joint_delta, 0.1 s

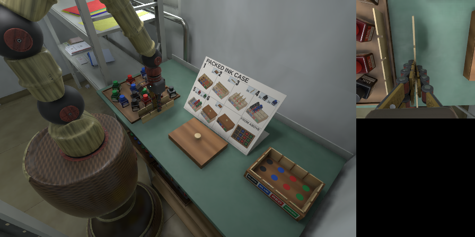R joints -24 -3 39 119 0 25 3, 371 151 73, 0 0 -100, 35 -94 0, 2. Torso joints 259. Base. Camera 231 -543 715, 23 66 -72, 94 -35 -2

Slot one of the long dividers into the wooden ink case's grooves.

R509460458509500576496498 B500500500
